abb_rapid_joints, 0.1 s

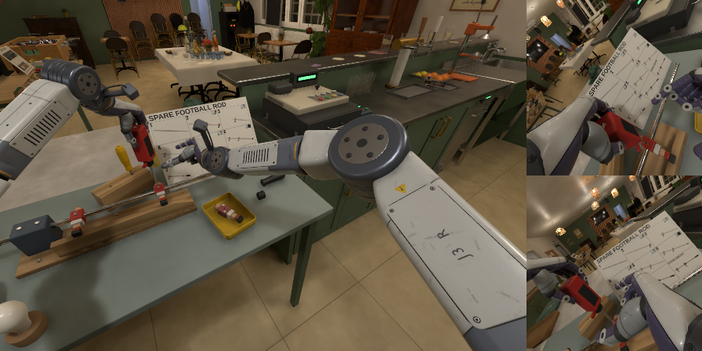R joints 101 -12 -128 58 164 13 41, 676 286 242, 3 94 -34, 100 -3 0, 59, tips 15 -3 124, 15 97 126, 6 43 74, -10 40 66, -21 39 60. L joints 81 49 -56 70 65 -77 14, 703 388 279, 2 1 -100, -100 3 -2, 36, tips 14 -22 124, 21 -72 125, 4 -72 125, -12 -66 122, -27 -88 110. Torso joints 722. Base. Head 2 38. Camera 137 4 596, 79 3 -62, 4 -100 0
T_ROB_R: MoveAbsJ [101.0,-12.0,-127.7,57.8,163.9,12.9,40.6], vmax, fine, tool0;
T_ROB_R: g_MoveTo 58.5;
T_ROB_R: Set_thumb [15.4,-3.3,124.5];
T_ROB_R: Set_index [15.0,97.0,125.8];
T_ROB_R: Set_middle [6.5,43.4,74.0];
T_ROB_R: Set_ring [-10.2,39.9,66.1];
T_ROB_R: Set_little [-21.0,38.9,59.5];
T_ROB_L: MoveAbsJ [81.4,48.8,-55.8,70.3,64.6,-76.5,13.6], vmax, fine, tool0;
T_ROB_L: g_MoveTo 35.6;
T_ROB_L: Set_thumb [14.2,-21.5,124.0];
T_ROB_L: Set_index [20.8,-72.0,125.3];
T_ROB_L: Set_middle [3.7,-72.4,125.2];
T_ROB_L: Set_ring [-12.5,-65.8,121.6];
T_ROB_L: Set_little [-27.1,-87.9,109.6];
Set_torso [722.2];
Set_base [0.0,0.0,0.0];
Set_head [2.0,38.1];

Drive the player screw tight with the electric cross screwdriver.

T_ROB_R: MoveAbsJ [101.1,-11.9,-127.7,57.9,163.9,13.0,40.6], vmax, fine, tool0;
T_ROB_R: g_MoveTo 58.2;
T_ROB_R: Set_thumb [15.5,-3.2,124.5];
T_ROB_R: Set_index [14.3,96.5,125.3];
T_ROB_R: Set_middle [6.5,43.3,73.3];
T_ROB_R: Set_ring [-10.4,40.1,65.5];
T_ROB_R: Set_little [-20.6,39.0,59.5];
T_ROB_L: MoveAbsJ [81.3,48.8,-55.8,70.3,64.6,-76.4,13.5], vmax, fine, tool0;
T_ROB_L: g_MoveTo 21.0;
T_ROB_L: Set_thumb [18.8,-59.6,109.9];
T_ROB_L: Set_index [19.9,-46.3,116.5];
T_ROB_L: Set_middle [4.8,-57.8,120.2];
T_ROB_L: Set_ring [-12.5,-65.6,121.6];
T_ROB_L: Set_little [-26.9,-88.1,109.6];
Set_base [-0.1,-0.2,0.0];
